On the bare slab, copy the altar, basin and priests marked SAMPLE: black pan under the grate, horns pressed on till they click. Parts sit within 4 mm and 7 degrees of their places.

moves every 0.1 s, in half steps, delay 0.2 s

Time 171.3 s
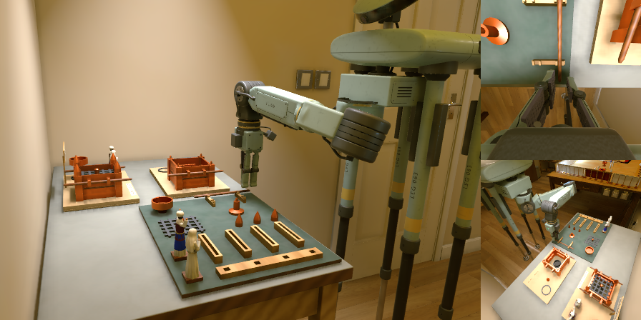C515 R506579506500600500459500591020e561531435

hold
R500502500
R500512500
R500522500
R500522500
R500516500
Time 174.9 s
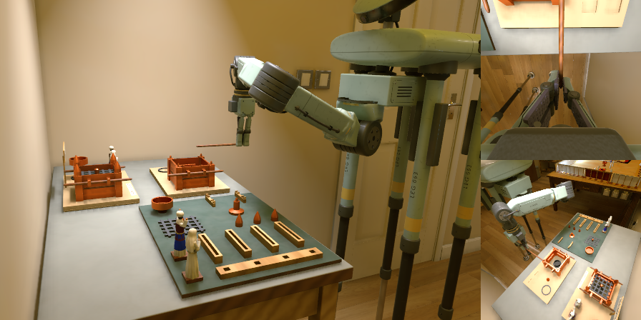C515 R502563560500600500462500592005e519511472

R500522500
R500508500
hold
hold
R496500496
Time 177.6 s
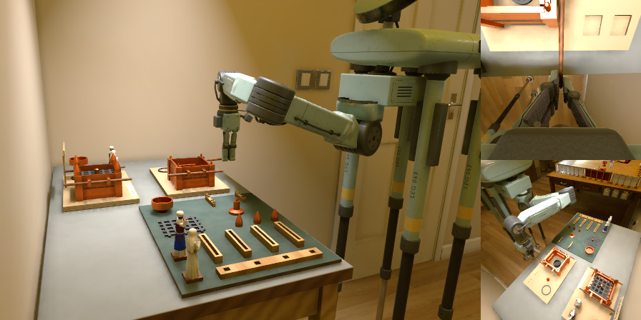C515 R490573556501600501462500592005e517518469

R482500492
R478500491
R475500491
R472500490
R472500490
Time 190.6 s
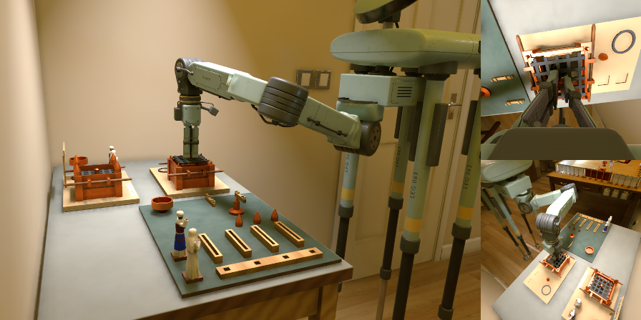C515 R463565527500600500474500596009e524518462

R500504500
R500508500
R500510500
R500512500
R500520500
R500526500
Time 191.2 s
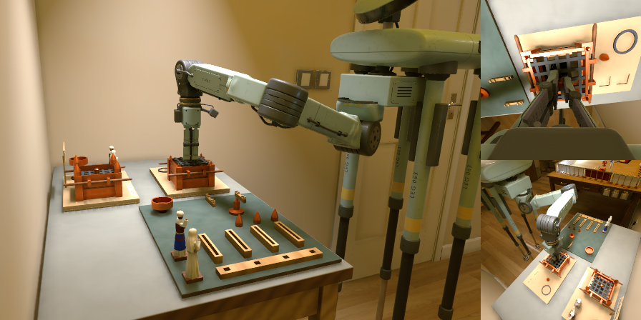C515 R463566527500600500474500596009e524519461

R500522500
R500514500
R500506500
hold
hold
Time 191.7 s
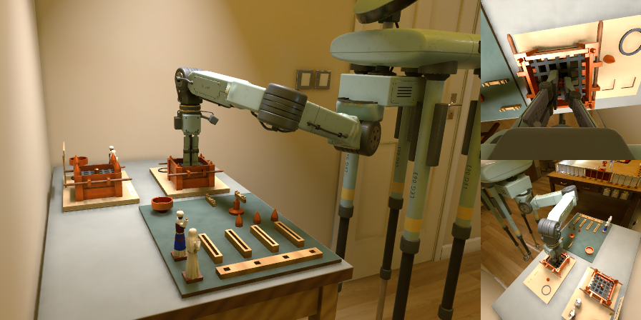C515 R463571527500600500474500596009e523521461

R500502500500500500513
hold
hold
hold
hold
hold
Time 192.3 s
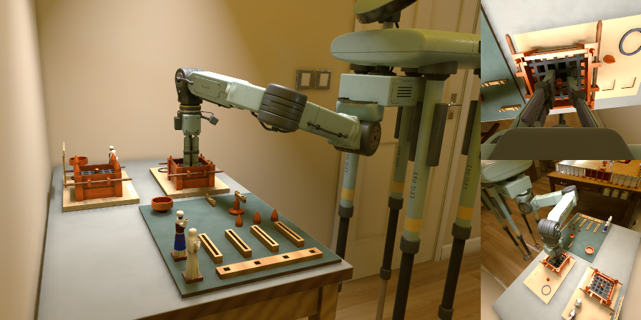C515 R463571527500600500474500596022e523521461

R500492500
R500474500
R498456504500494500500
R495442510500482500500
R488452519500460500510
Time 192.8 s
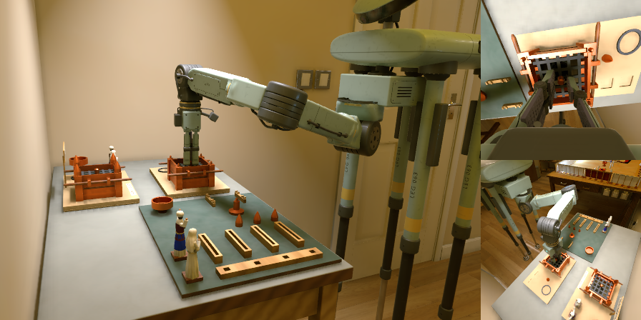C515 R463568527500600500473500596022e524520461

R480476532500434500500
R476500542500418500500e483470540
R474510543500414500500
R474510543500412500500e473498539
R474512540500414500500e469514534
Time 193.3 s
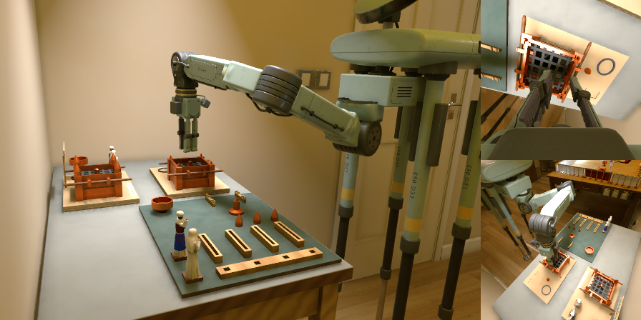C515 R458561535500600500428500569032e521512469

R474518540500414500500e476508533
R476522542499414501500
R477528540499418501500
R479540536501426501500e476528525
R486544524501448501500e478542509
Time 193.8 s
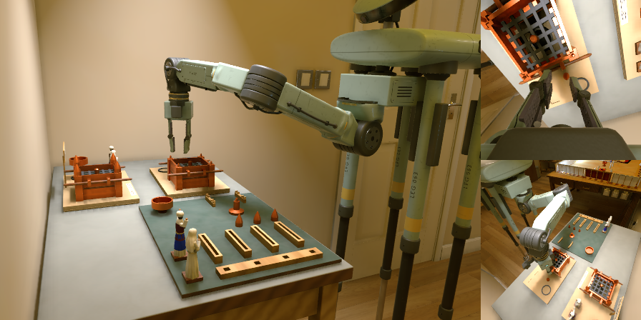C515 R451565546501600500400501494032e514512480

R492544512501470501500e486532502
R497530506500488503500e494512500
R499514501500496500500e499504501
R500504500
hold
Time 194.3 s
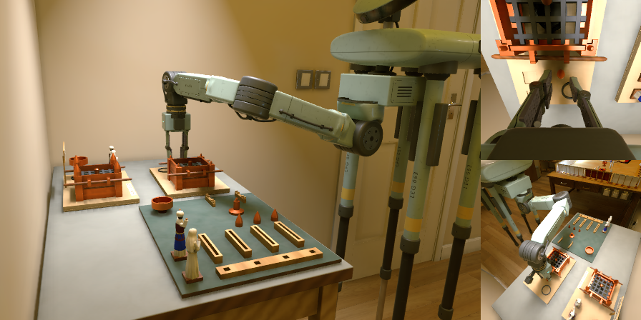C515 R449575551500600500408500461032e509518483

hold
hold
R499510499
R499518499
R500526500
R500530500
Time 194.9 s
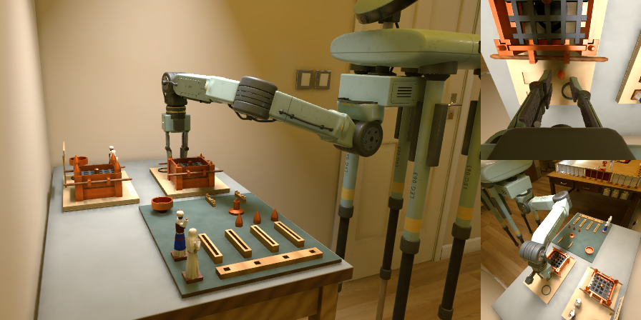C515 R448576551500600500408500461032e509519483

R500524500
R500514500
R500506500
hold
R500500500500500500475
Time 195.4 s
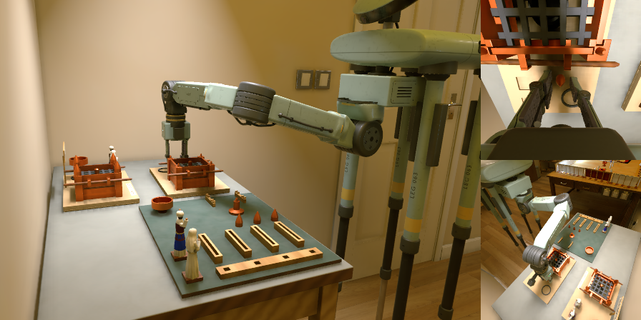C515 R448582550500600500408500461032e508521483

R500500500
hold
hold
hold
hold
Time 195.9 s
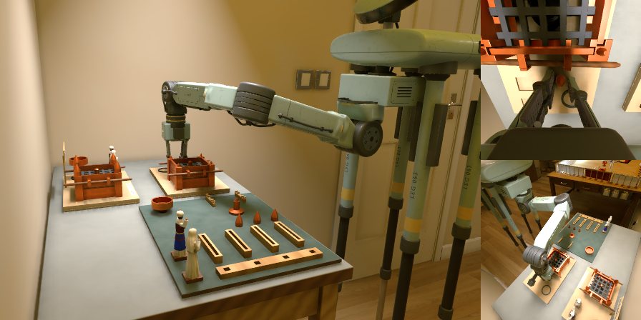C515 R448582550500600500408500461020e508522483

hold
hold
hold
hold
R500488500
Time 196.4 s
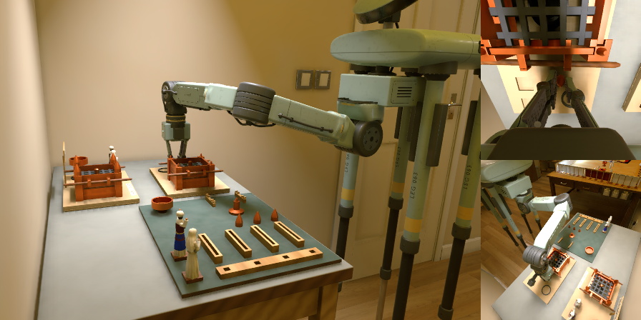C515 R448582550500600500408500461014e508522483

R500474500
R500456497
R499442490
R495428472
R493424452
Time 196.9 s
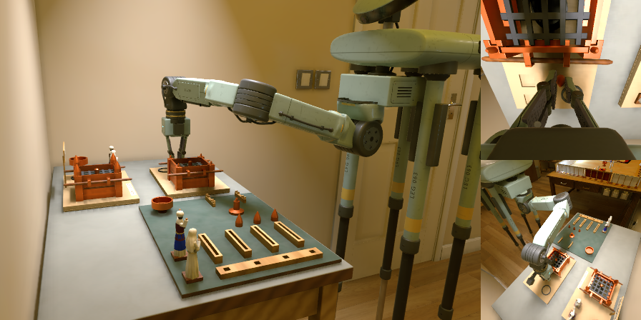C515 R448577550500600500408500461014e509519483

R492438439
R493462436
R493486449
R496502469
R498506486
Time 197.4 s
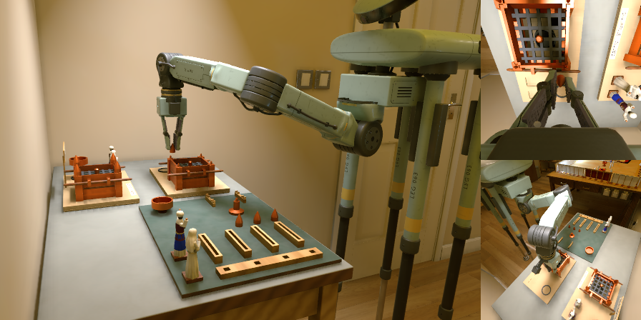C515 R447561537500600500408500461014e514512478

hold
hold
hold
R500504500
R500510500501498499500
R500514500
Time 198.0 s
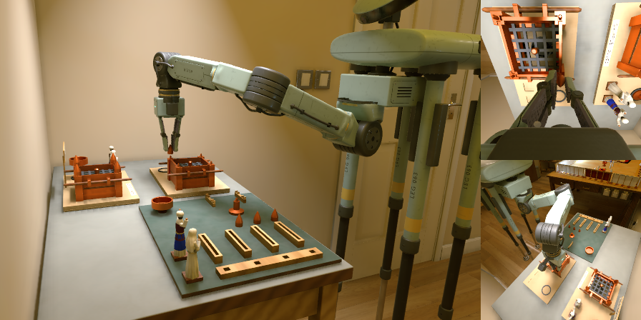C515 R446561533500600500408500461014e515513476

R500514500
R500516500
R500518500
R500518500
R500522500
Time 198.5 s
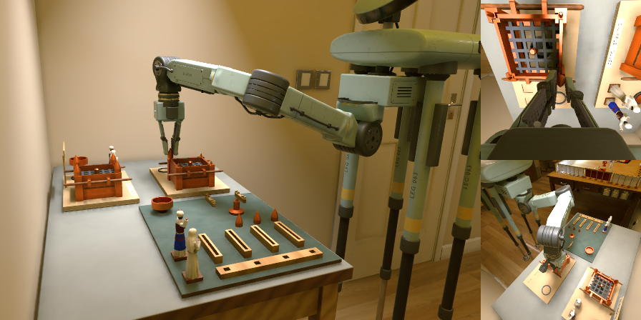C515 R446564533501600501408501460014e515515476

R500524500
R499520499
R499514499
R499508499
R500500500
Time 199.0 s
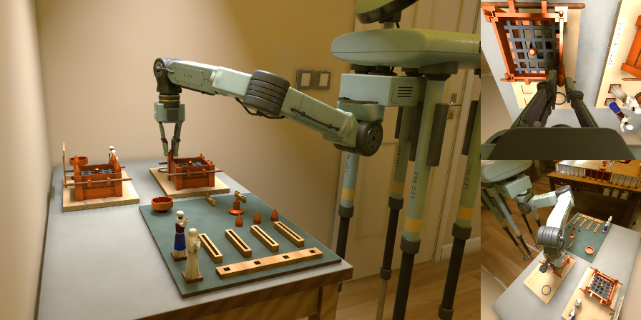C515 R447565533500600501408501460014e515515475

R500494500
hold
hold
R500498500
hold
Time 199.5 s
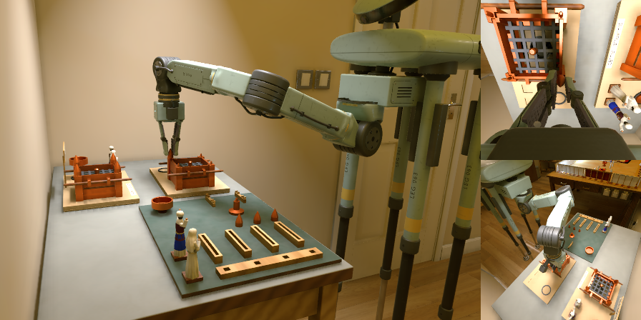C515 R446564533501600501408501460014e515514476

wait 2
R500504500
R500508500
hold
R500502500500500500513
R500502500
hold
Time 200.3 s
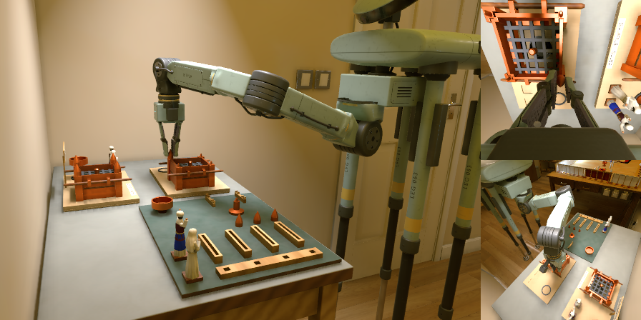C515 R446565533501600501408501460014e515515475

hold
R500496500
R500482500
R501466499
R503442494500498500500
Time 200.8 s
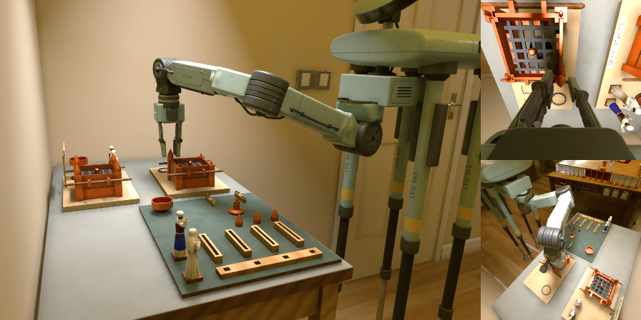C515 R446565533501600501408501460027e515515475

R510432485500492500505
R533460450500472500500
R557502414499452499500
R569524395499442499500e575510401
R569530395500442500500e576524405
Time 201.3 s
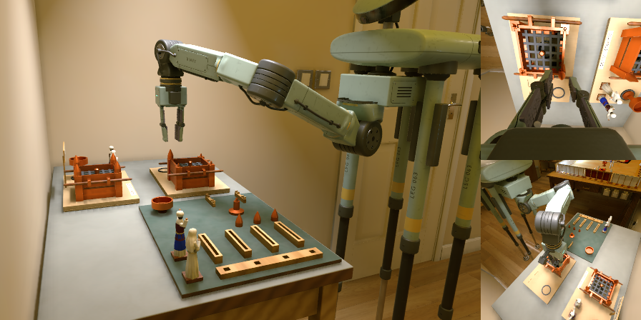C515 R450552529501600501412501452032e519508473

R569532395500440500500
R569532395499440499500
R571532394500440497500
R572534392500440497500
R570532397499442499500e601516450
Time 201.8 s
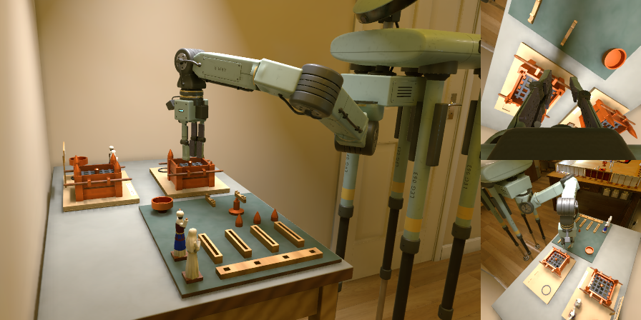C515 R469560501500600500450500413032e543511450

R570532397499442499500e597538451
R568532396500442500500e595536461
R568530399500442500500
R566530403499446499500
R557530414499452499500
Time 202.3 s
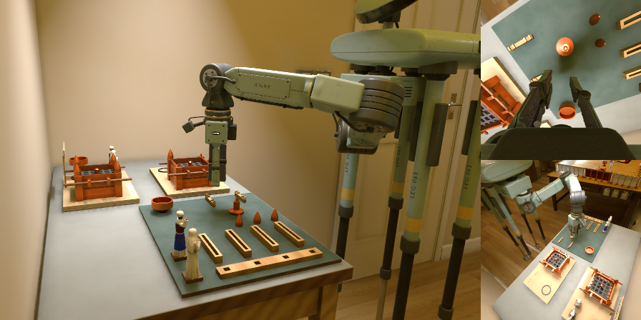C515 R488569472499600500504500400032e571517436

R536528442500468500500
R521524467499482499500
R509514486499492499500
R503504497
hold
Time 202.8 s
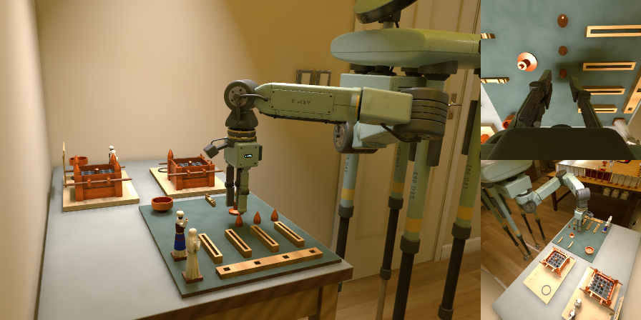C515 R501576453500600500540500408032e589519434

R500500500
R500502500
R500510500
R500518500
R497526500
R497528500
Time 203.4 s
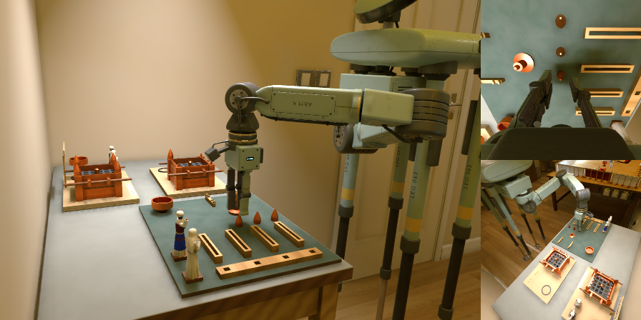C515 R501578453500600500541500409032e590520434

R500522500
R501516499
hold
hold
R500500500500500500475
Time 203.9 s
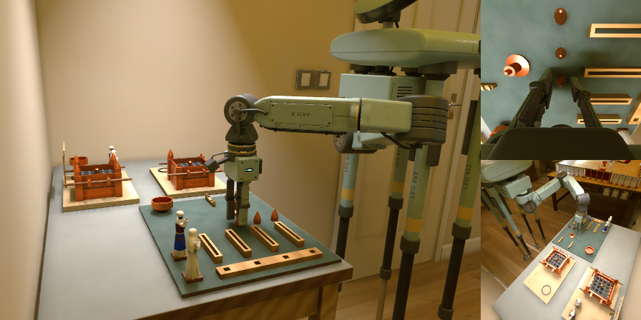C515 R501584453500600500541500409032e589522433

hold
hold
hold
hold
hold
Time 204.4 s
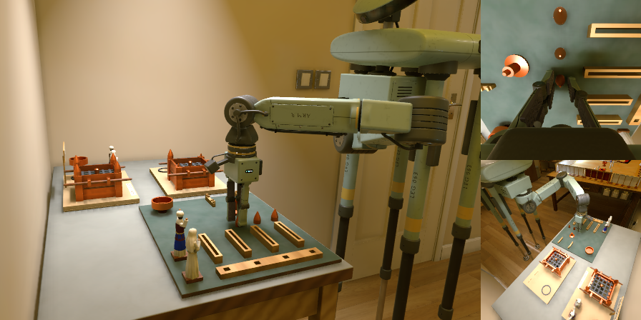C515 R501584453500600500541500409020e589523433

hold
hold
hold
hold
R497488506
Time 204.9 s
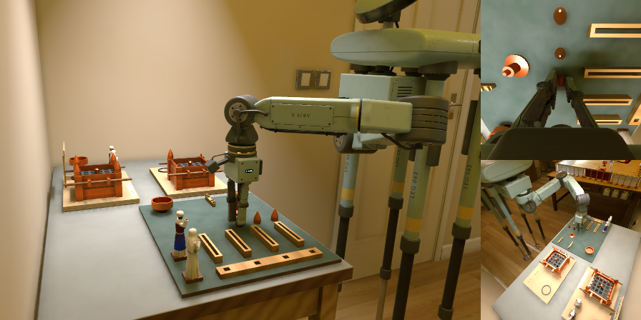C515 R501584453500600500541500409014e590522433

R491476514
R473466536
R455464555
R441462574
R436464584
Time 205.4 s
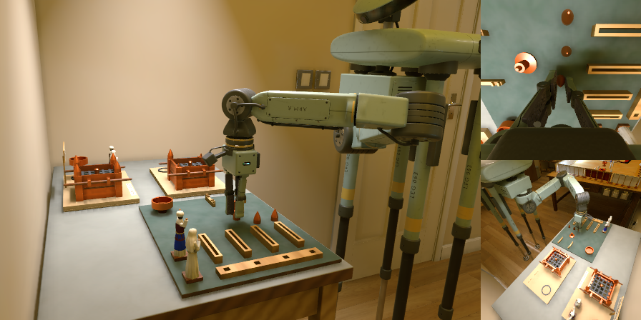C515 R499580456500600500541500409014e586520433

R431464591500502500500
R431466591
R433468589e404508529
R431468591e403516533
R429472591e403504546
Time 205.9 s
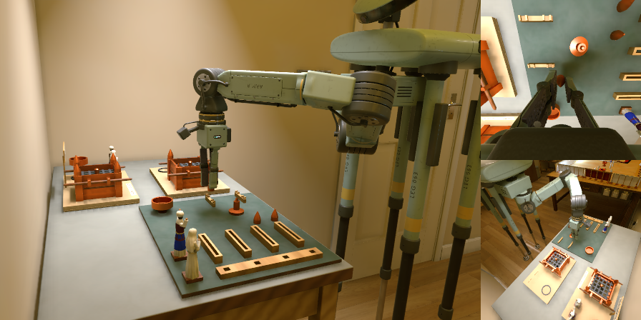C515 R481570479501600499540499408014e562512440

R430472589
R439476581500502503500
R449482569
R461492549
R475500532
